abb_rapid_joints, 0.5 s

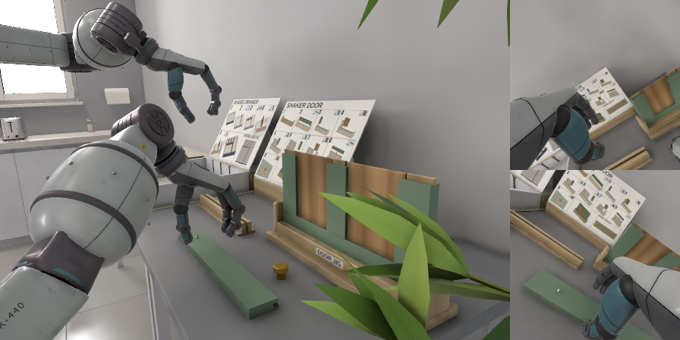R joints 32 25 -36 125 9 -94 42, 569 -75 69, 0 0 -100, 100 3 0, 69, tips 22 13 153, 30 103 155, 6 103 155. L joints 104 46 -91 132 38 -87 88, 625 78 316, 26 1 -97, -97 -1 -26, 40, tips 21 -28 153, 30 -88 155, 6 -88 155. Torso joints 539. Base. Camera 347 -731 342, 45 87 -21, 88 -47 -4
T_ROB_R: MoveAbsJ [31.5,25.3,-35.7,125.4,8.7,-94.3,41.6], vmax, fine, tool0;
T_ROB_R: g_MoveTo 69.2;
T_ROB_R: Set_thumb [21.7,13.2,153.1];
T_ROB_R: Set_index [29.8,102.8,155.1];
T_ROB_R: Set_middle [6.2,102.8,154.8];
T_ROB_L: MoveAbsJ [104.2,46.5,-90.9,131.9,38.0,-86.6,87.8], vmax, fine, tool0;
T_ROB_L: g_MoveTo 39.6;
T_ROB_L: Set_thumb [20.8,-28.1,153.4];
T_ROB_L: Set_index [29.6,-88.1,154.7];
T_ROB_L: Set_middle [6.0,-88.1,154.6];
Set_torso [539.1];
Set_base [0.0,0.0,0.0];

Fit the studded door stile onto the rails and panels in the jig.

T_ROB_R: MoveAbsJ [29.7,25.4,-36.3,123.1,6.9,-90.8,42.1], vmax, fine, tool0;
T_ROB_R: g_MoveTo 69.3;
T_ROB_R: Set_thumb [21.7,13.3,153.2];
T_ROB_R: Set_index [29.8,102.9,155.1];
T_ROB_L: MoveAbsJ [104.2,46.5,-90.9,131.9,38.1,-86.7,87.8], vmax, fine, tool0;
T_ROB_L: g_MoveTo 39.7;
T_ROB_L: Set_thumb [20.9,-27.8,153.4];
T_ROB_L: Set_index [29.5,-88.4,154.7];
T_ROB_L: Set_middle [6.0,-87.3,154.5];
